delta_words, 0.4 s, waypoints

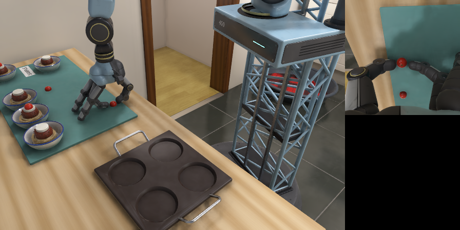R -222 554 832, 0 100 0, -82 0 -57, 27, tips 0 -27 157, 30 125 157, 0 24 159, -30 125 157. Base. Camera 552, 0 59 81, 100 1 0

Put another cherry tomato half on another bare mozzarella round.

R down 2 tipaway 0 close 10t500504501i500501500m500493500r500500500 B500500500
